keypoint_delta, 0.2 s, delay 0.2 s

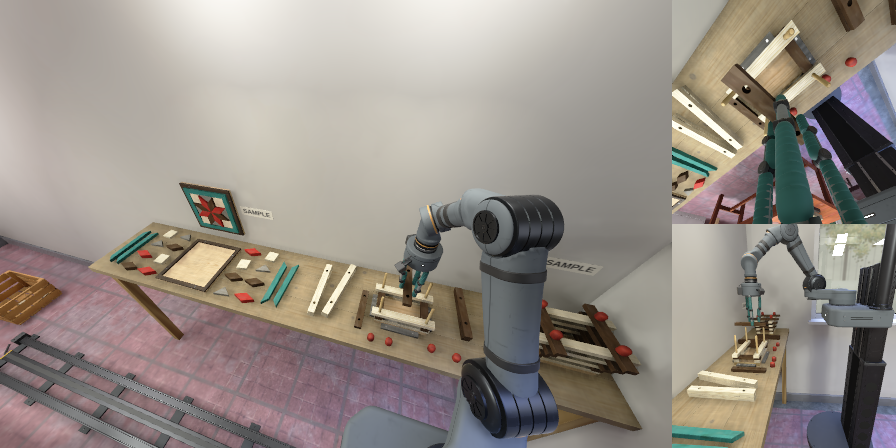R 255 655 457, 0 100 0, 96 0 -26, 40. Base. Camera 868, 0 64 77, 100 0 0

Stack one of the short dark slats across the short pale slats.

R538509496511501498493500502 B500500500
